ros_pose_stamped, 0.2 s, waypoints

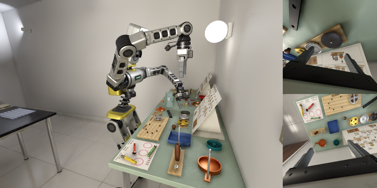R 467 -227 1222, 0 0 -100, 0 100 0, 110. L 447 231 878, 35 -35 -87, 70 71 -1, 99. Base. Camera 549 -974 1314, -38 89 -26, 92 38 -5
right_pose: {position: {x: 0.4670, y: -0.2272, z: 1.2219}, orientation: {x: 0.000, y: 1.000, z: 0.000, w: 0.001}}
right_gripper: {position: 0.1100}
left_pose: {position: {x: 0.4468, y: 0.2309, z: 0.8784}, orientation: {x: 0.366, y: 0.894, z: -0.100, w: 0.238}}
left_gripper: {position: 0.0990}
base: {forward: 0.0000, left: 0.0000, turn_left: 0.000}

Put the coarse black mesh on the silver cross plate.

right_pose: {position: {x: 0.4669, y: -0.2275, z: 1.2214}, orientation: {x: 0.000, y: 1.000, z: 0.000, w: 0.000}}
left_pose: {position: {x: 0.4469, y: 0.2310, z: 0.8773}, orientation: {x: 0.367, y: 0.894, z: -0.099, w: 0.238}}
base: {forward: 0.0000, left: 0.0001, turn_left: 0.000}
